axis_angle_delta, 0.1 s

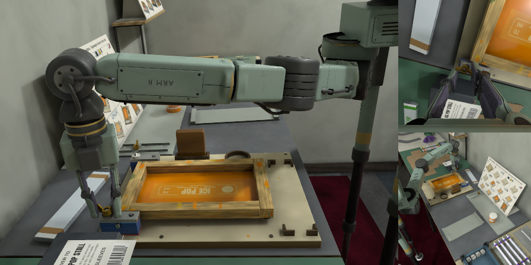R 762 397 85, -1 0 -100, -96 -28 1, 28. Base. Camera 529 888 454, 9 -90 -42, -100 -7 -7

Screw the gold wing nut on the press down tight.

position: 0.3 -0.1 0.0; rotation: 0.00 0.00 -1.00 20.5; gripper: 2.8
base: 0.0 0.0 0.0
